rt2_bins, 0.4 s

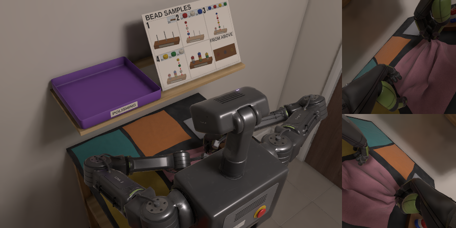R 357 -254 54, -1 1 -100, 99 13 -1, 0, tips 19 52 119, 24 60 127, 6 45 124, -13 47 121, -28 49 109. L 356 -64 35, 0 0 -100, -95 32 0, 48, tips 13 -15 124, 23 -78 126, 4 -78 125, -12 -78 122, -28 -80 109. Base. Camera -353 470 1119, 62 -44 -65, -57 -82 2

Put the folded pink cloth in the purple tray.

0 128 128 128 128 128 128 255 128 128 128 128 128 128 128 128 128 128 128 128 128 128 128 128 128 113 128 128 128 127 128 128 128 127 128 128 128 128 128 128 128 128 128 128 128 128 128 128
